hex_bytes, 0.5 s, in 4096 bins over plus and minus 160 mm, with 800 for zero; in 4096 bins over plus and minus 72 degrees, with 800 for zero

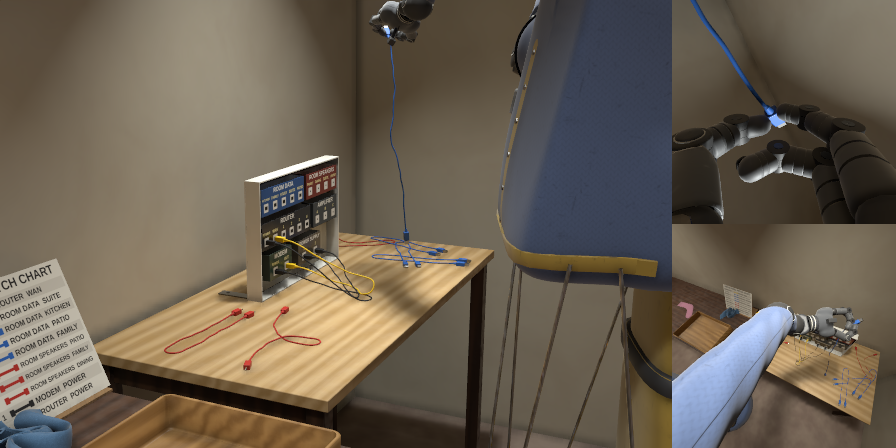R 141 12 2425, -25 22 94, -86 -49 -11, 0, tips 0 -26 166, 15 1 171, -15 -25 119. Base. Camera 1573, 0 23 97, 100 0 0

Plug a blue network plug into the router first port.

74580F7FA800800800FFF800800800800800800800800800800800800
